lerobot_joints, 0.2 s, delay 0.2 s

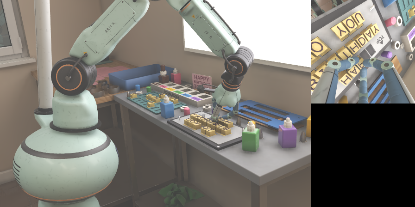R joints 34 34 101 37 59 -84, 414 -165 38, 6 49 -87, 91 33 25, 16, tips 0 -20 146, 7 4 142, -17 11 146. Torso joints 259. Base. Camera -303 -1029 471, 45 84 -31, 86 -50 -9
{"j1.pos": 34.3, "j2.pos": 34.4, "j3.pos": 101.1, "j4.pos": 37.2, "j5.pos": 58.6, "j6.pos": -84.0, "grip.pos": 11, "thumb_x.pos": 0.0, "thumb_y.pos": -19.7, "thumb_z.pos": 146.2, "index_x.pos": 7.4, "index_y.pos": 4.0, "index_z.pos": 141.7, "middle_x.pos": -17.1, "middle_y.pos": 10.7, "middle_z.pos": 146.2, "t1.pos": 259.3, "forward.pos": 0.0, "left.pos": 0.0, "turn_left.pos": 0.0}

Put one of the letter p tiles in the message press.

{"j1.pos": 34.2, "j2.pos": 34.4, "j3.pos": 101.1, "j4.pos": 37.2, "j5.pos": 58.6, "j6.pos": -84.0, "grip.pos": 15, "thumb_x.pos": 0.0, "thumb_y.pos": -23.0, "thumb_z.pos": 146.2, "index_x.pos": 10.4, "index_y.pos": 5.5, "index_z.pos": 142.2, "middle_x.pos": -20.0, "middle_y.pos": 12.6, "middle_z.pos": 146.6, "t1.pos": 259.3, "forward.pos": 0.0, "left.pos": 0.0, "turn_left.pos": 0.0}
